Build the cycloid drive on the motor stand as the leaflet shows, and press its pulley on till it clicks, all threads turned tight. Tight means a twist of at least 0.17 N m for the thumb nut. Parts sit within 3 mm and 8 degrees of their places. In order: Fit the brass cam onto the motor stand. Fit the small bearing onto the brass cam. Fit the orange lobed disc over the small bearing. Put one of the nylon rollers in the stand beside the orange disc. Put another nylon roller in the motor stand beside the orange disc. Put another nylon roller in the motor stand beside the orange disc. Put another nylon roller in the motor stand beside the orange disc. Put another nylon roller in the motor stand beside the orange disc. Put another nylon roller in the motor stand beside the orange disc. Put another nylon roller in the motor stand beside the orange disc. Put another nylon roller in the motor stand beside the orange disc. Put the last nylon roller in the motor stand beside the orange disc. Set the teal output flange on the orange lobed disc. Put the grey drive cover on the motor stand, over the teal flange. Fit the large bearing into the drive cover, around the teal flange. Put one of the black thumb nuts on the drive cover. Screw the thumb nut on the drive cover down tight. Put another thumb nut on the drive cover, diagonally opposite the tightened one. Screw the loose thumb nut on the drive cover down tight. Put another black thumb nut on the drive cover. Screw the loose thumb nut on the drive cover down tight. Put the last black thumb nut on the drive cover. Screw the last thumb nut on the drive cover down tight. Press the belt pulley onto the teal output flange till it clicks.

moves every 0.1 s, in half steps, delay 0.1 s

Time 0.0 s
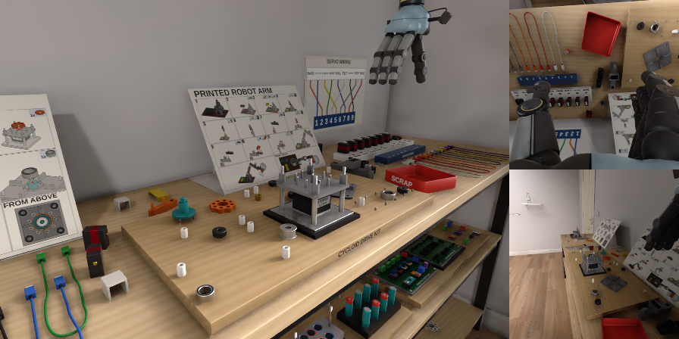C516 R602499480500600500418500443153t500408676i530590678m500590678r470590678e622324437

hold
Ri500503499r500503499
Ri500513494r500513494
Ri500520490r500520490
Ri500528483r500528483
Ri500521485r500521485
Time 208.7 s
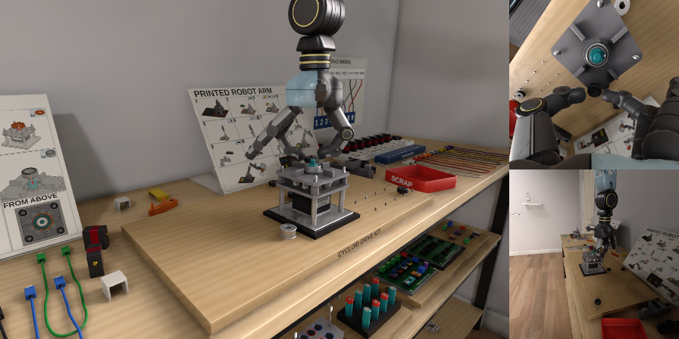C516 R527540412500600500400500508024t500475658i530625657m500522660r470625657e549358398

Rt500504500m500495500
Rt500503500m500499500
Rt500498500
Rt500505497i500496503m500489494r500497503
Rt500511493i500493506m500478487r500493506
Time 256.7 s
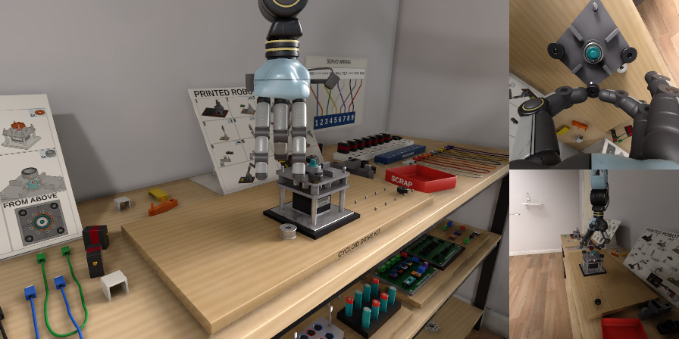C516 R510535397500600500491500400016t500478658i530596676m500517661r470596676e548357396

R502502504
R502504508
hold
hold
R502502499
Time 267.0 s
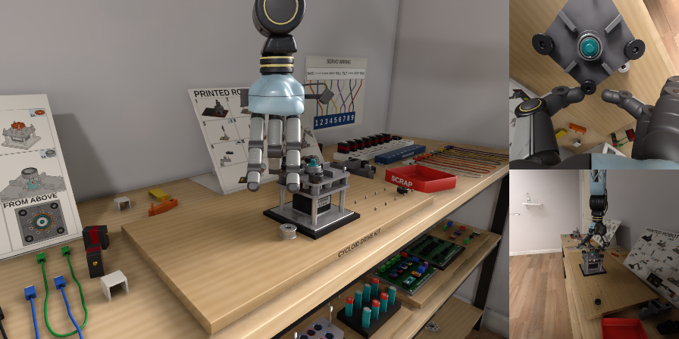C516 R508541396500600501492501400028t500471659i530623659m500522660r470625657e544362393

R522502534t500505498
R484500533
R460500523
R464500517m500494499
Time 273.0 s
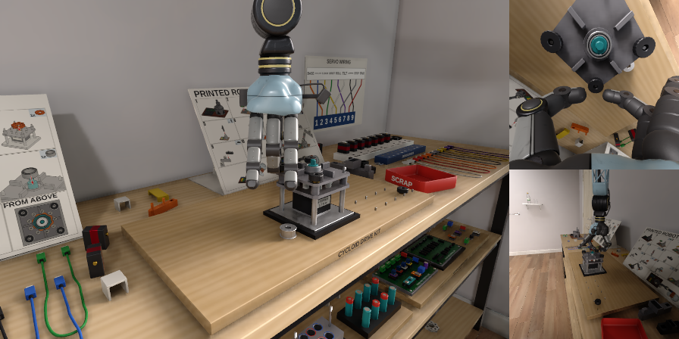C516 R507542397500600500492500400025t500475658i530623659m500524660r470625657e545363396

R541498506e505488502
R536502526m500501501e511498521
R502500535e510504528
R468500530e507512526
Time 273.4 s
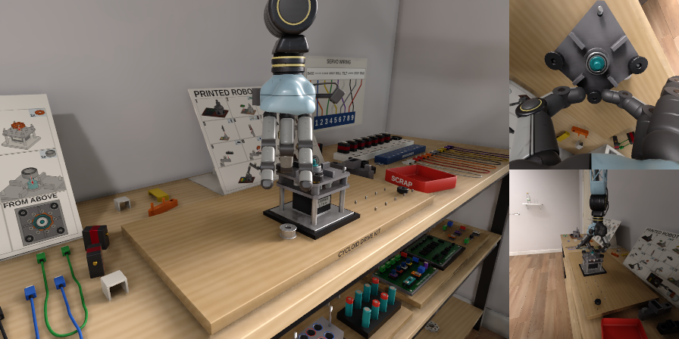C516 R513541399500600500492500400026t500474658i530623659m500524660r470625657e546361395

R458500506m500497499e495512503
R470502473m500493498e486506473
R500500457m500493498
R533500472m500498499
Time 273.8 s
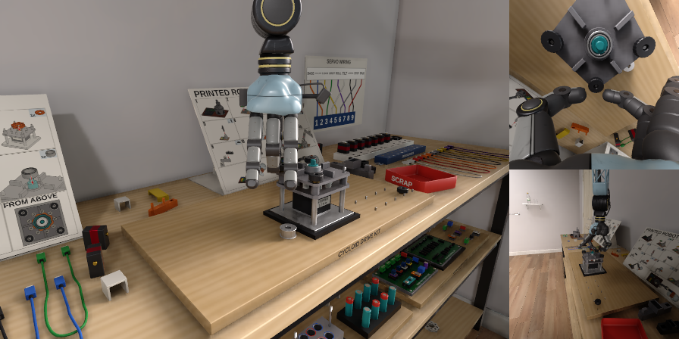C516 R507541397500600500492500400025t500475658i530623659m500523660r470625657e545363396

R541498506
R537502528m500501500
R502500535
R468500530
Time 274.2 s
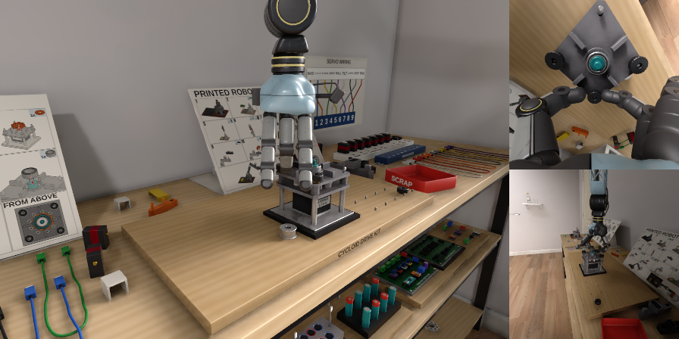C516 R513541399500600500492500400027t500474658i530623659m500524660r470625657e545361395

R457500504
R472502472m500493499
R501500459m500494498
R533498472m500498500
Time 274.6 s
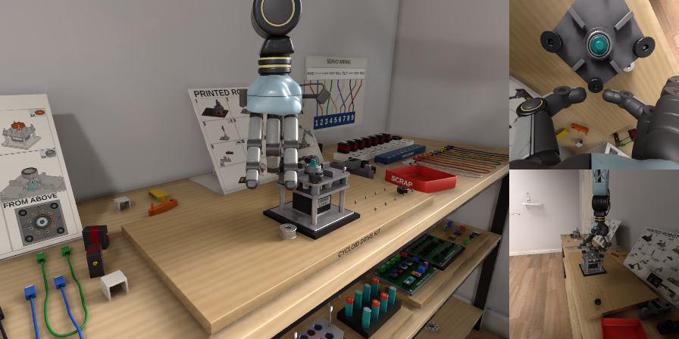C516 R507542397500600500492500400025t500475658i530623659m500523660r470625657e545363396

R541498506m500501500
R537502528m500501500
R504502534
R468500530
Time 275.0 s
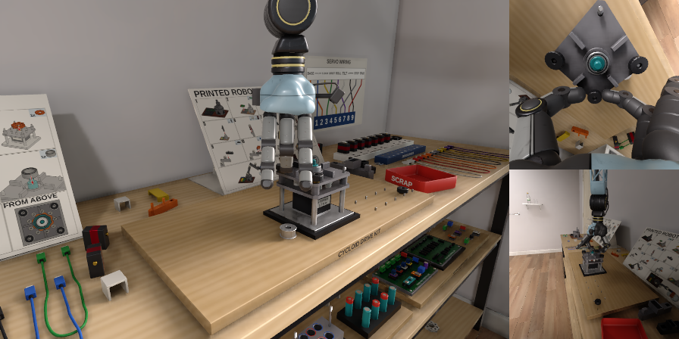C516 R513541399500600500492500400027t500474658i530623658m500524660r470625657e546361395

R458500520
R473500514m500494499
Rm500493498
Rm500494498
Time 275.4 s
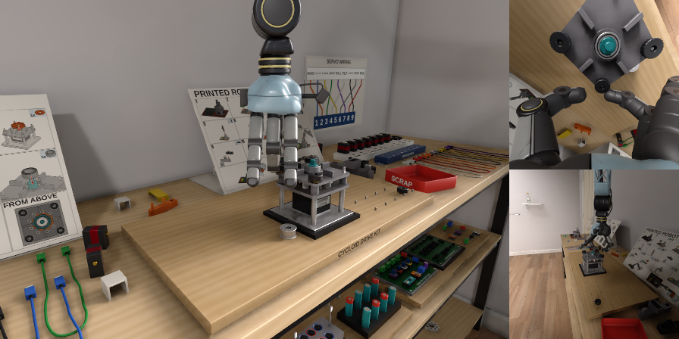C516 R507541401500600500492500400028t500475658i530623658m500527661r470625657e546363399

Rm500493498
R499500498t500499500m500492497
R499500476
R501498454m500493497
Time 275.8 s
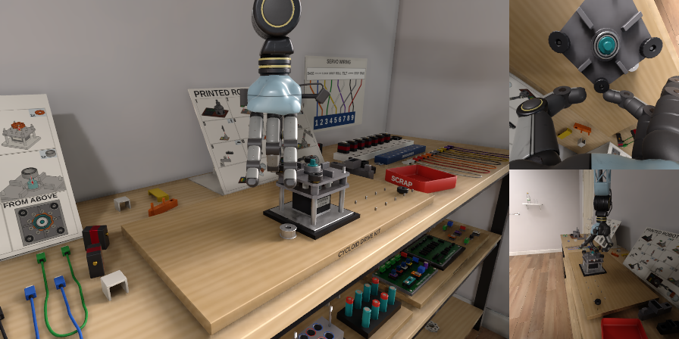C516 R507541401500600500492500400026t500475658i530623658m500524660r470625657e546363398

R521498462m500496499
R538498487m500502501
R540500508t500503499m500504502
R525502514t500505499
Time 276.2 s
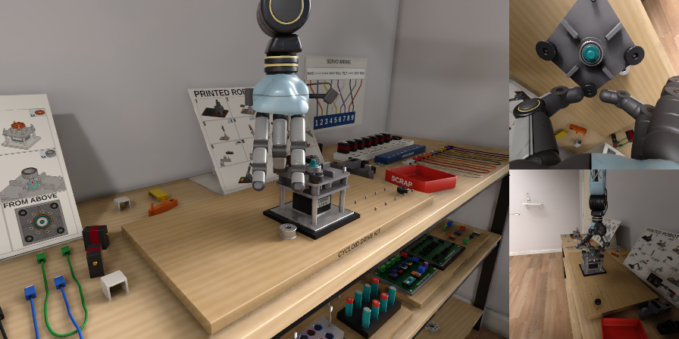C516 R511541396500600501492501400025t500471659i530623658m500520659r470625657e545362394

R498500513
R484500508
R488500504t500500499m500501500
R496500500t500499500
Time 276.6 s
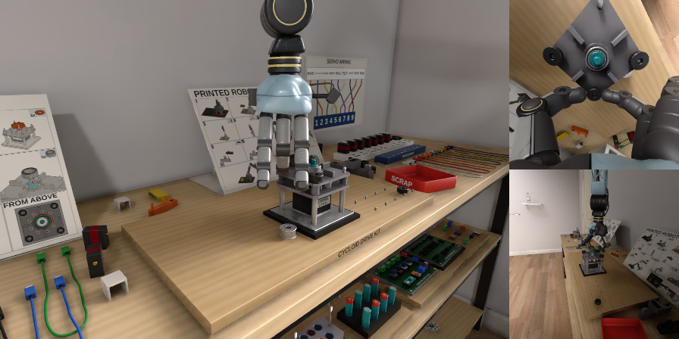C516 R511541398500600500492500400024t500475658i530623658m500523660r470625657e546362396

hold
hold
hold
hold
hold
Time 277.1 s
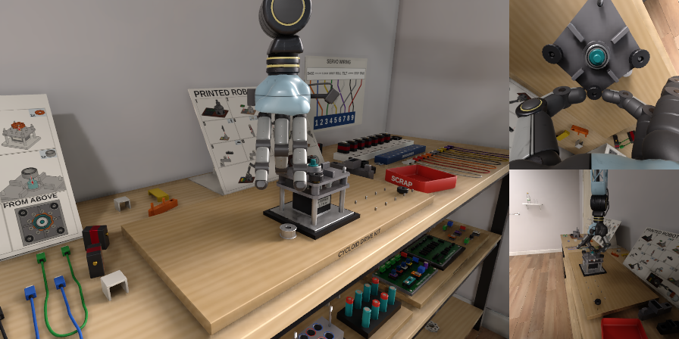C516 R511541398500600500492500400025t500475658i530623658m500523660r470625657e546362396

R503500501
hold
hold
hold
R500492500
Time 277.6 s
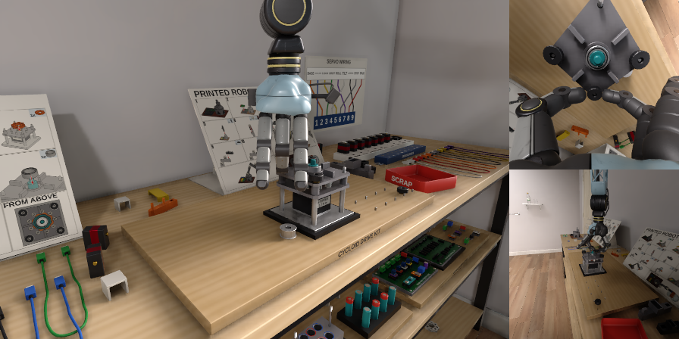C516 R511541398500600500492500400025t500475658i530623658m500523660r470625657e546362396

R500488500
R500490500
hold
R500498500
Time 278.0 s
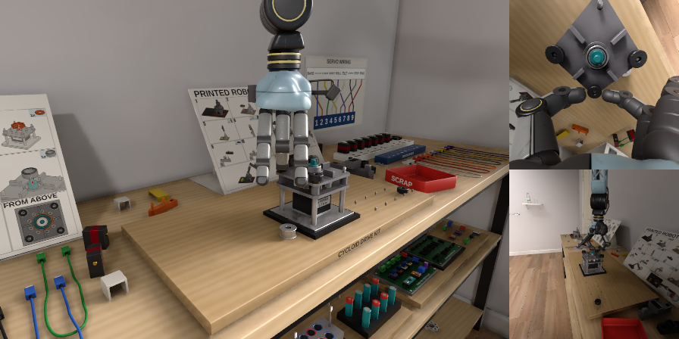C516 R511540398500600500492500400025t500475658i530623658m500523660r470625657e546361396

hold
hold
R500500500t500504500i500502498m500496500
Rt500505500m500495500
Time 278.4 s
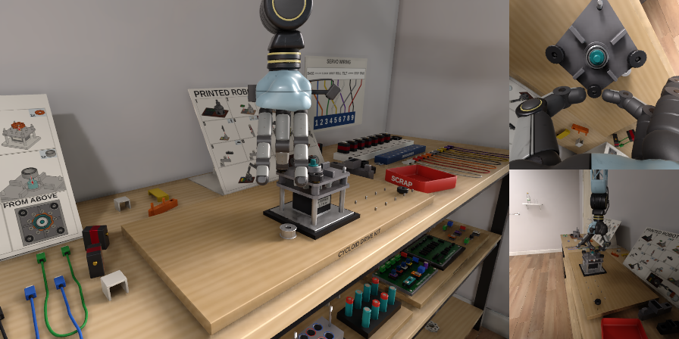C516 R511540398500600500492500400025t500475658i530623658m500523660r470625657e546360396

Rt500505500m500495500
Rt500504500i500502498m500495500
Rt500503500m500500499
R500500500t500504497i500501499m500489494r500498501
Rt500511493i500497502m500479487r500495504
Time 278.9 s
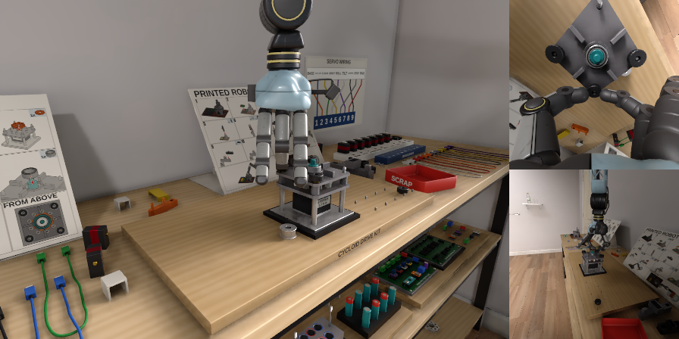C516 R511540398500600500492500400017t500479658i530622659m500520661r470625657e546360396

Rt500516489i500494505m500470480r500493506
Ri500492506m500471481r500492506
Rt500518489i500494504m500470480r500492506
Ri500496503r500492506
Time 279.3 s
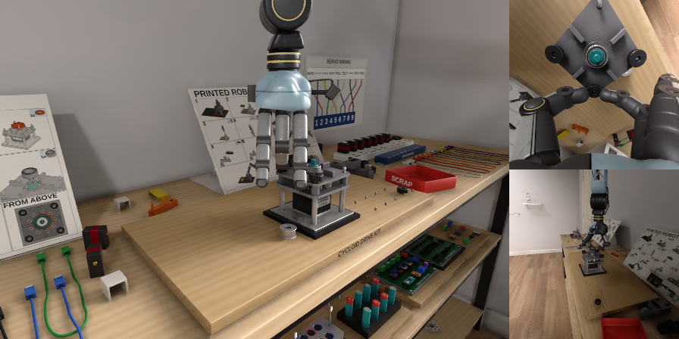C516 R511540398500600501492501400017t500479658i530612668m500519660r470616664e546360395

Ri500499500r500492505
Ri500501499r500492505
R500500500500502500500r500492505
R500500500500518500500i500495503r500492505
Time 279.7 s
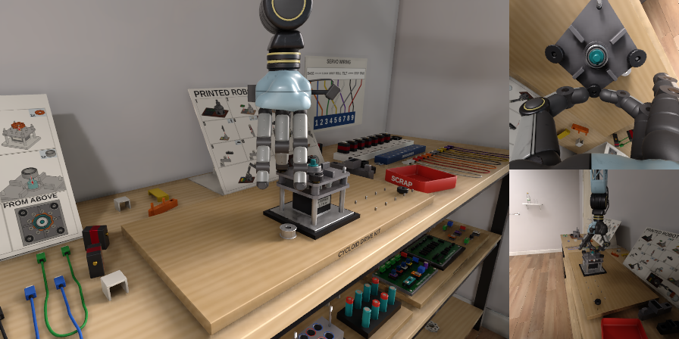C516 R511540398500600501492501400017t500479658i530608670m500519661r470607670e546360395

R500500500500538500500r500492505
R498500501500548500500
R501500502500550500500
R501500502498550501500
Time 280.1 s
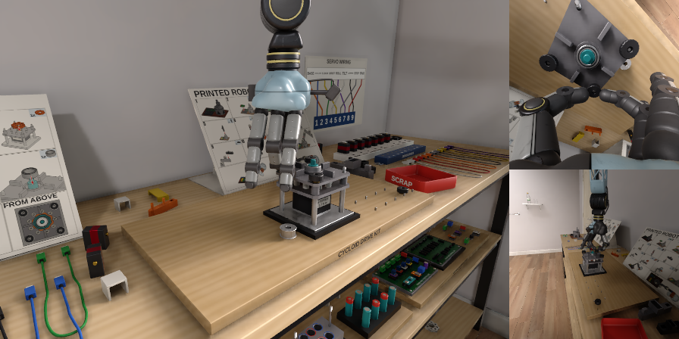C516 R511540398500600501467501406016t500479658i530603673m500519660r470598675e545360393

R501500502498550501500
R501500502500550500500
R501500502500550500500
R501500502500550500500
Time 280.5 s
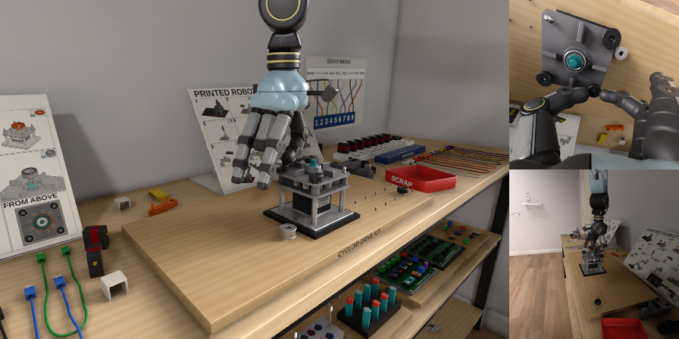C516 R511540398500600500437500422016t500479658i530603673m500519660r470598676e544360391

R501500502500550500500
R501500502500550500500
R501500502500548500500
R501500502500534500500
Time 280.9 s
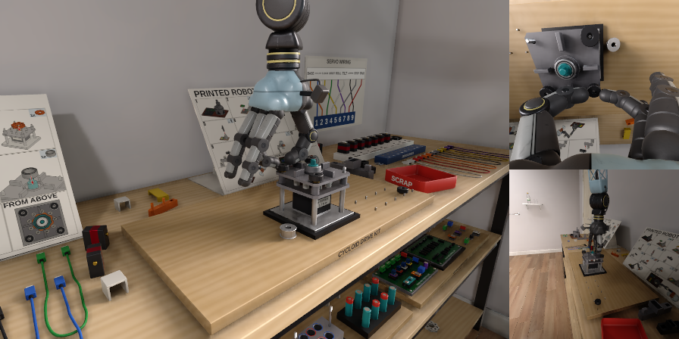C516 R511539398500600500415500448017t500479658i530603673m500519660r470598676e543360388

hold
R500500500
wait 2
Rt500510495m500483492
Rt500500499m500499500
